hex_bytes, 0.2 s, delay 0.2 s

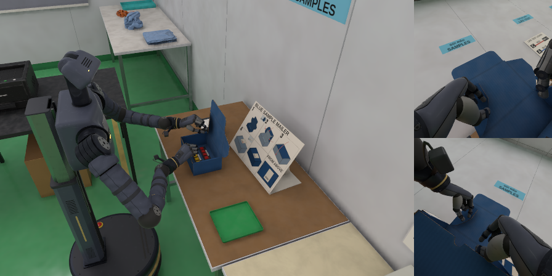R -60 1028 1237, 68 46 57, 35 -89 30, 1, tips 16 34 125, 16 57 126, 6 43 74, -10 40 66, -22 39 59. L -18 984 1357, 84 53 -12, -52 85 7, 5, tips 15 -33 124, 15 -62 126, 6 -44 74, -10 -40 66, -22 -39 60. Base. Camera 1131, 0 61 79, 100 0 0

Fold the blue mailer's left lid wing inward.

7FB8227ED800800800FF27FD8707EF8008008008008008008008008008008008008228217D28137DF7F3FFF81A74B79F8218A67998008007EA8028047EF8047F27E6800800800
